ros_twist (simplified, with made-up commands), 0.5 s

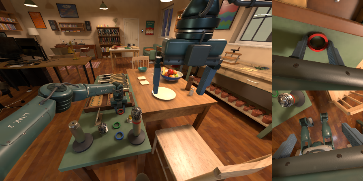R 338 -97 375, 0 0 -100, 0 -100 0, 110. L 604 150 15, 1 -1 -100, 26 -97 1, 46. Base. Camera 119 5 505, 85 5 -53, 6 -100 0

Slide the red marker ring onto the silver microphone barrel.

right_twist: {linear: {x: 0.000, y: 0.000, z: 0.000}, angular: {x: 0.00, y: 0.00, z: 0.00}}
right_gripper: {position: 0.110}
left_twist: {linear: {x: -0.095, y: 0.063, z: 0.166}, angular: {x: 0.00, y: 0.01, z: 0.43}}
left_gripper: {position: 0.036}
cmd_vel: {linear: {x: 0.000, y: 0.000}, angular: {z: 0.000}}
